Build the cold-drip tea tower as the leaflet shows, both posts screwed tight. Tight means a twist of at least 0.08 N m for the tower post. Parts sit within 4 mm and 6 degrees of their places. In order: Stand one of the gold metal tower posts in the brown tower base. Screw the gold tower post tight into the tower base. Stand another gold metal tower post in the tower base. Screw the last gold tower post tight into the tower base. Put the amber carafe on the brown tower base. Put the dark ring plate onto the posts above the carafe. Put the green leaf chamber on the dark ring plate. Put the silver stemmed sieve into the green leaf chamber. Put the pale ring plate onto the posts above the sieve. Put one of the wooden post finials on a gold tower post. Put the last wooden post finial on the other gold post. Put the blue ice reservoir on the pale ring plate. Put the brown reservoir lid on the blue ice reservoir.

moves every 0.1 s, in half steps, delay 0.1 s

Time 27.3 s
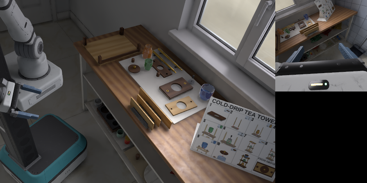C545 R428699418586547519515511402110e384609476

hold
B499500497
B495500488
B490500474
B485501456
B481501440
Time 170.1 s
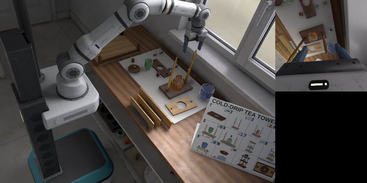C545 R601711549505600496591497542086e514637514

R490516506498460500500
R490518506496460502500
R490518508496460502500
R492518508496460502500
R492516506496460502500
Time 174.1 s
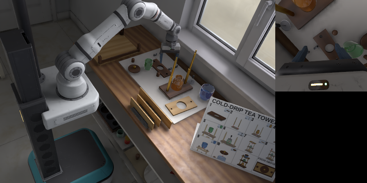C545 R578756574506599489401505488086e512647534

R482522514498460504500
R482520514498460504500
R482518516498462502500
R484516516498464502500
R486514510498472502500
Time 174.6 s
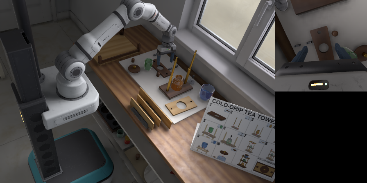C545 R573761578507599489411501455086e511649537

R492508506498482502500
R496504502
R498500502500498500500
hold
hold
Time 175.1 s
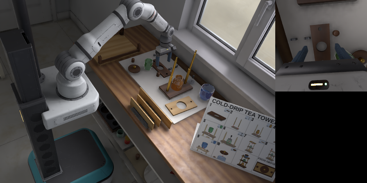C545 R572764580507599488418499443086e510650538

hold
R500508500
R500516500
R500528498
R500536498
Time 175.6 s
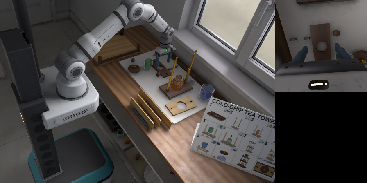C545 R572766580507599489418500443086e510651539

R500542498
R500542500
R500536500
R500528500
R500518500
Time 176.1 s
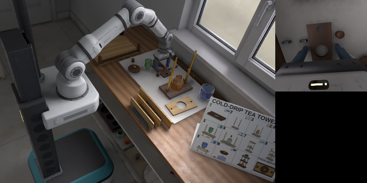C545 R572775580507599488418499443086e513656541

R500510500
hold
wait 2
R500500500500498500460
R500500500500498500460
R498500500500500500460
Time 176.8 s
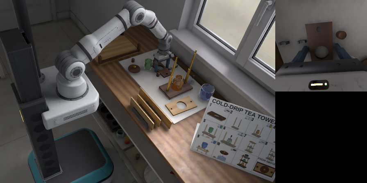C545 R572777580508599489418500442086e514658541

R498500500500500500460
R498500500500500500460
R500500500500500500490
R500500500500500500490
R500500500500500500490
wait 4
R500494500
R500484500500502500500
R502464496500508500500
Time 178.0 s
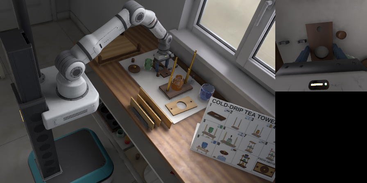C545 R571777580508599489418500442072e513658541

R506446492500514500500
R510428486500522500500
R513418478500530502500
R517412472500538500500
R519412465500540500500
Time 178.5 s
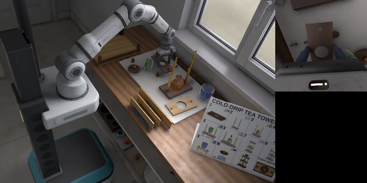C545 R573764577506599488411499455072e511650537

R517414466500540500500
R517416464500538500500
R519416461500538500500
R519416461500538500500
R521416461500540502500
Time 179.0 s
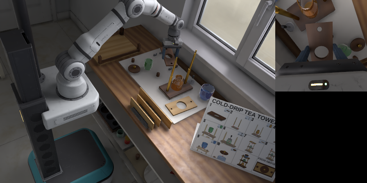C545 R578742568502599487401500487072e509641529

R519420463498540502500
R519420463498540500500
R519424465500538500500
R519426465500538500500
R519430465500540500500
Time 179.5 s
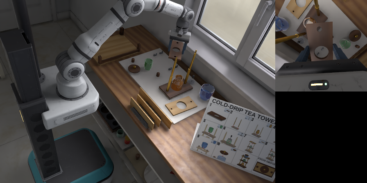C545 R583722559496599487402499521072e509636522

R517436466500540500500
R517440466500540500500
R515448462498538500500
R513456462498538500500
R511468456500538500500
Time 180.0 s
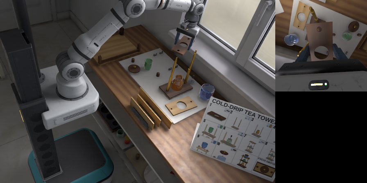C545 R587706551492599488415499553072e510634516

R509478450500540500500
R505492446500538500500
R501502446500534500500
R499508454500526500500
R499508466500516500500
